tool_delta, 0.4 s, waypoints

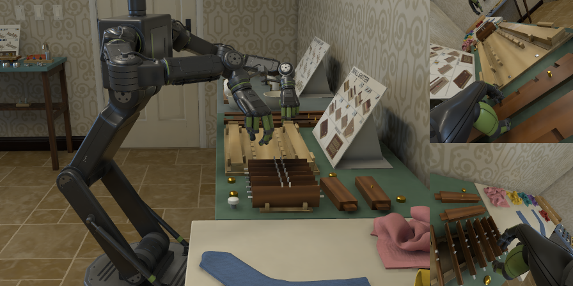R 114 433 1416, 0 100 0, 57 0 -82, 32, tips 15 24 124, 24 70 125, 6 70 125, -10 40 67, -21 39 59. L 281 583 2126, 0 100 1, 2 -1 100, 35, tips 15 -22 124, 24 -71 125, 6 -71 125, -10 -40 63, -21 -39 57. Base. Camera 588, -1 30 95, 100 2 0

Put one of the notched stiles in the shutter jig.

R500500500500500500501t500500500i500500500m500500500r500500500l499500500 L500501460500500500485t502470491i498516496m500516495r500500495l500500497 B500500500
